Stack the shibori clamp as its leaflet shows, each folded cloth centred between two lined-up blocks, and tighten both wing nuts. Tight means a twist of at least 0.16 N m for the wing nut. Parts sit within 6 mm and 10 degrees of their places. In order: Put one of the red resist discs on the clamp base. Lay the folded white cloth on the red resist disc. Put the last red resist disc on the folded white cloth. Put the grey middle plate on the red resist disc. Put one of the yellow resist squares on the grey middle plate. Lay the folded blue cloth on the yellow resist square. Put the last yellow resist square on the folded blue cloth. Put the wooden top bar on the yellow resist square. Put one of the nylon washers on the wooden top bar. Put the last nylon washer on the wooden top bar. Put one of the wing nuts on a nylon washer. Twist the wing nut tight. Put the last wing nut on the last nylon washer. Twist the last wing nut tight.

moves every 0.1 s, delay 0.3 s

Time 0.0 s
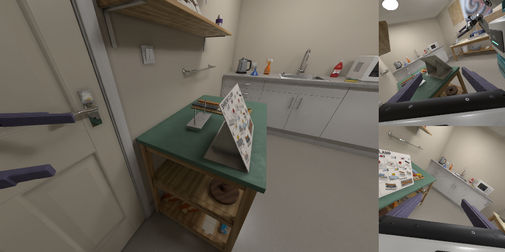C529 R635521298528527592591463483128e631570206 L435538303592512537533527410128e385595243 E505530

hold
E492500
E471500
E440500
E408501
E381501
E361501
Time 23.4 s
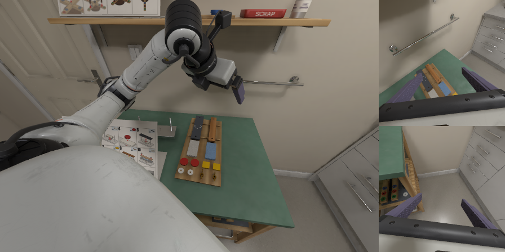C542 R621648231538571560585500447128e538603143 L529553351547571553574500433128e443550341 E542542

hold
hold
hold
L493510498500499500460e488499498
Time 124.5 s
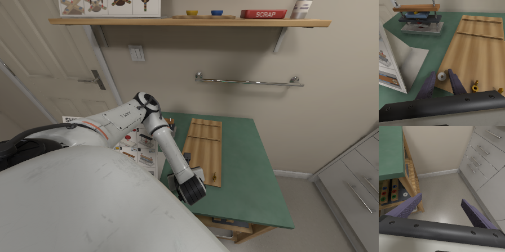C542 R621649231538571560585500447128e538603143 L489642330481574565596500528041e460560339 E542542

hold
hold
hold
hold
hold
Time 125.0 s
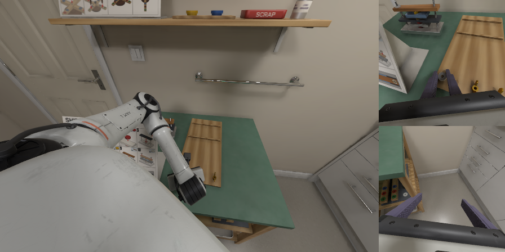C542 R621649231538571560585500447128e538603143 L489642330481573565596500528025e461560339 E542542

L500497500
L500492500500500500490
L500489500
L500486501500500500500e499490503
L501482504e497487504
L501478509e492483505
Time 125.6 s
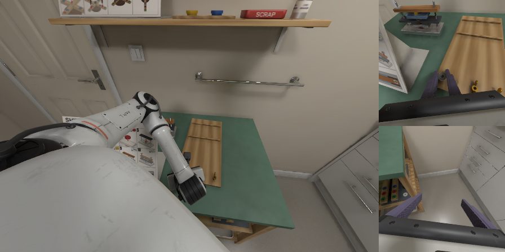C542 R621649231538571560585500447128e538603143 L489640329481574565596500528025e460558340 E542542

L501474521500498500500e483477506
L501472533500497500500e475472506
L499474541500496500500e470472504
L497476546501496500500
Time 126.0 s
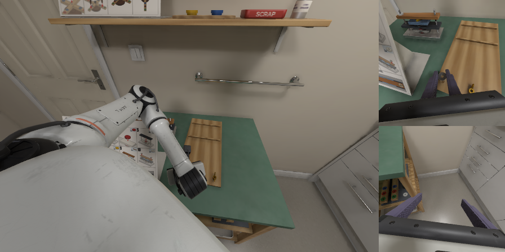C542 R621649231538571560585500447128e538603143 L489631332481574565596500528024e456550342 E542542

L494479548501496500500
L492481549501496500500
L489482549501496500500
L486483548501496500500
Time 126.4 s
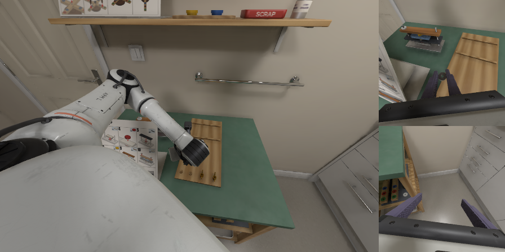C542 R621649231538571560585500447128e538603143 L489620351477574564594500534024e442540342 E542542

L483484547501497500500
L481485545500497500500e479491494
Re500500500 L480488541500497500500
L481493534501497500500
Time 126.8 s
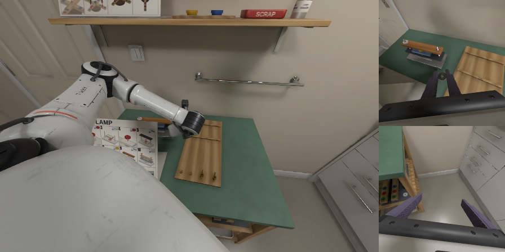C542 R621649231538571560585500447128e538603143 L483612372473574562592500540024e430536340 E542542

L486499522e492499497
L492503512
L496503505
hold
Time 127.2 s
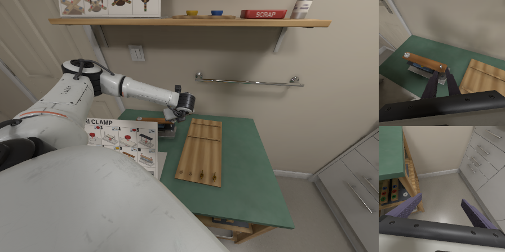C542 R621649231538571560585500447128e538603143 L475608389470574561590500544024e424534338 E542542

hold
hold
hold
hold
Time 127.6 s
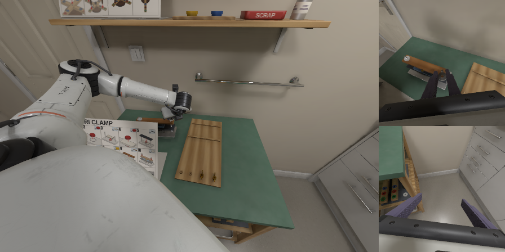C542 R621649231538571560585500447128e538603143 L473610391470573561590500544024e424535338 E542542

hold
L497502507
L494503514
L493504515
L494504513
L496505508
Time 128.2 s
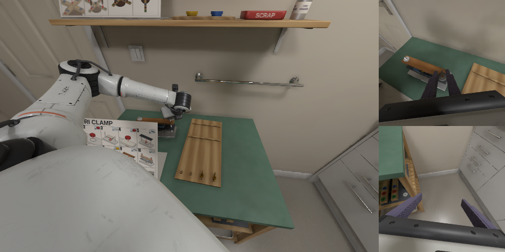C542 R621649231538571560585500447128e538603143 L472610394470573561590500544024e423535338 E542542

L499505504
L500503502
hold
hold
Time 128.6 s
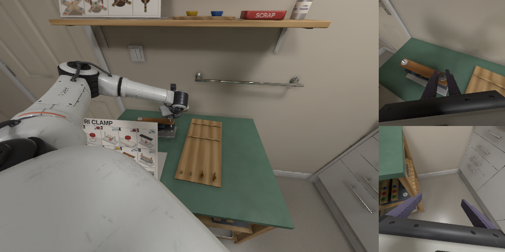C542 R621649231538571560585500447128e538603143 L470613398470573561590500544024e423536338 E542542

hold
L500501500
hold
L500503499
L500504499
L500505500
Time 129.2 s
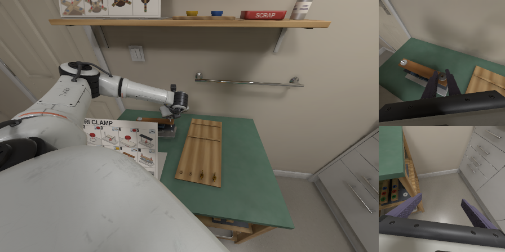C542 R621649231538571560585500447128e538603143 L470613398470573561590500544024e423536338 E542542

L500505500
L499505500
L499505500
L500505500
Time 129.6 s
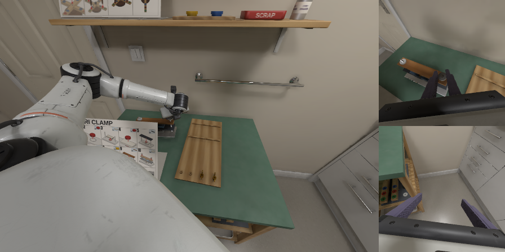C542 R621649231538571560585500447128e538603143 L470615398470573561590500544024e424537338 E542542

L500505500
L500505500
L500505500
hold
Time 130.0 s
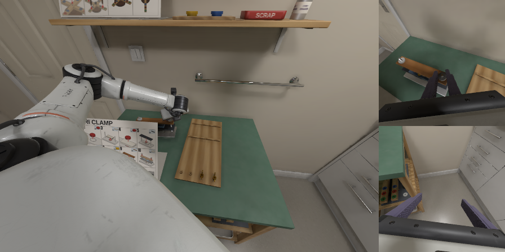C542 R621649231538571560585500447128e538603143 L470617398470573561590500544024e424537338 E542542

hold
hold
L500500500500500500517
hold
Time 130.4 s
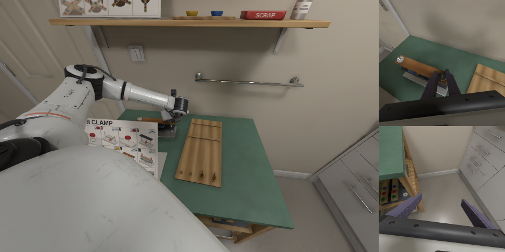C542 R621649231538571560585500447128e538603143 L470619398470573561590500544024e425538338 E542542

hold
hold
hold
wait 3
L504492497
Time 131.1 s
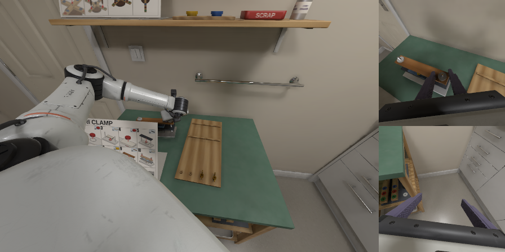C542 R621649231538571560585500447128e538603143 L470619398470573561590500544041e425538338 E542542

L509485492499501499493
L517487483497504498500
L525494473495507498500e502493500
L532500465493510498500
L535506458492512498500
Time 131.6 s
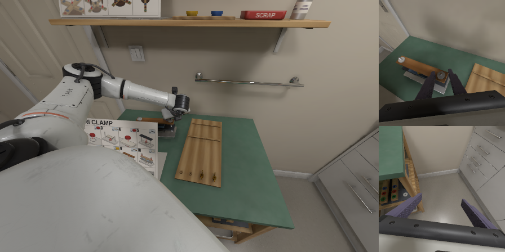C542 R621649231538571560585500447128e538603143 L474614394473575560591500541041e424537338 E542542

L535511455492512498500
L533513454491512498500
L531514453491513498500e514500504
L530515452491513498500e516501505
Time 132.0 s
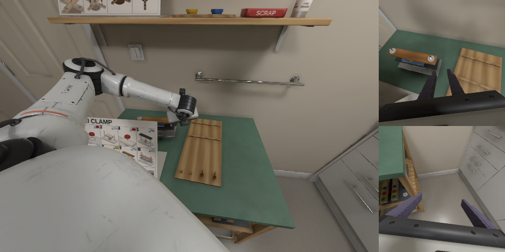C542 R621648231538571560585500447128e538603143 L489615376485582556597500525034e428534339 E542542

Re500498500 L528516451491512499500e520502505
L526517451490512500500e521504505
L525517450490513500500e522507504
L523516449491513500500e525507503
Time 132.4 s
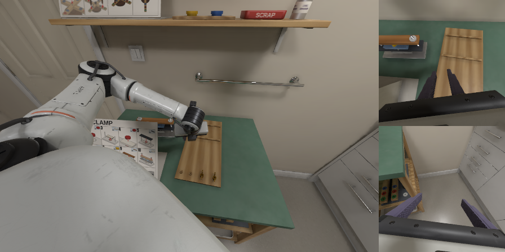C542 R621649231538571560585500447128e538603143 L502623355497589546600500506034e436536341 E542542

L518518451492512500500e525507502
L516518456492510500500
L510516469494507501500
L506513482
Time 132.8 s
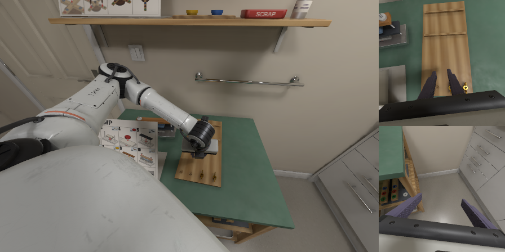C542 R621649231538571560585500447128e538603143 L512630333504594534599500487034e447539343 E542542

L502508492
hold
hold
hold
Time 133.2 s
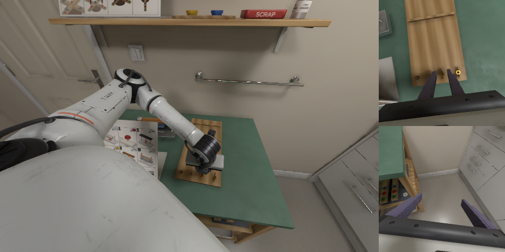C542 R621649231538571560585500447128e538603143 L515635324505596529598500481034e454543343 E542542

hold
L500508501500500500496
L500516501
L499519501500499500500
L500517501
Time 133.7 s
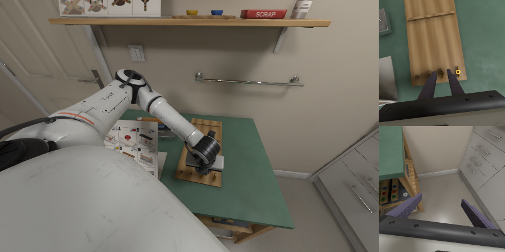C542 R621649231538571560585500447128e538603143 L515636324505596529598500481034e453543343 E542542

L500513500
L500509500
L500505500
hold
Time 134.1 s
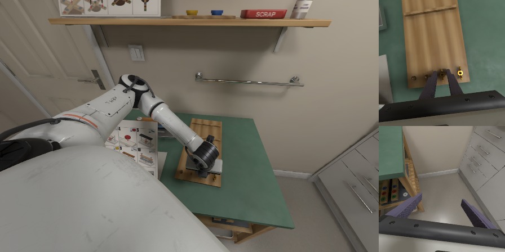C542 R621649231538571560585500447128e538603143 L515643324505596529598500482030e455548342 E542542

hold
L500500500500500500478
hold
hold
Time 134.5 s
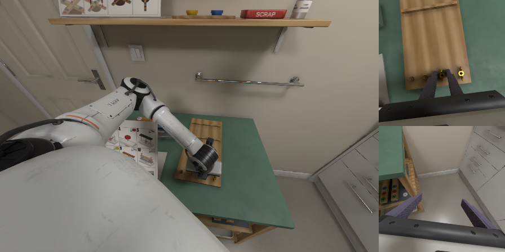C542 R621649231538571560585500447128e538603143 L515645324505596529598500482030e455548342 E542542

hold
hold
hold
hold
hold
